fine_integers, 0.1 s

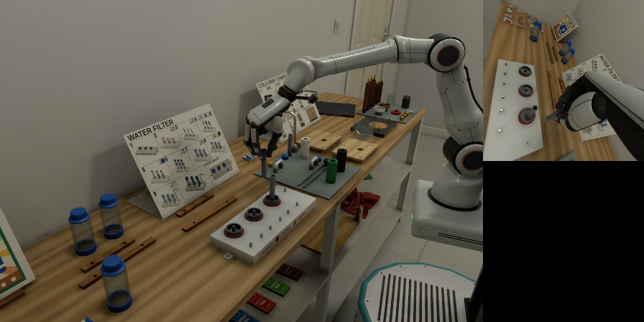R 681 259 972, 0 -1 -100, 78 62 -1, 7, tips 21 52 177, 34 80 178, 9 81 178, -14 61 80, -31 59 73. Base. Camera 295 1364 1517, 35 -83 -44, -92 -39 0
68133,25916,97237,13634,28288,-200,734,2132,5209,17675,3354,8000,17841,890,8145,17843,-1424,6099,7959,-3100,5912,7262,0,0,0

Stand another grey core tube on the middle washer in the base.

67300,31964,97602,13604,28298,-42,0,2220,6179,17384,3234,7481,17676,866,7562,17612,-1433,6116,7952,-3041,5905,7270,2,3,2
